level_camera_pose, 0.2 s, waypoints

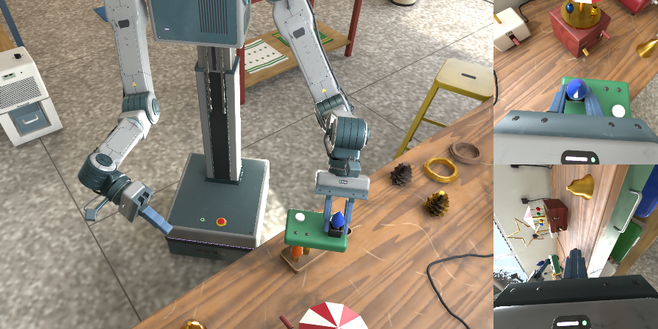R -190 771 544, 77 43 -47, -36 90 22, 0. L 196 736 522, -10 79 -61, -99 0 16, 30. Camera 1782, 0 72 70, 100 0 0
R452693386577543453464590522000 L549684381490579439401500516030

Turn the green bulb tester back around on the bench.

L565684389502579439400500496023
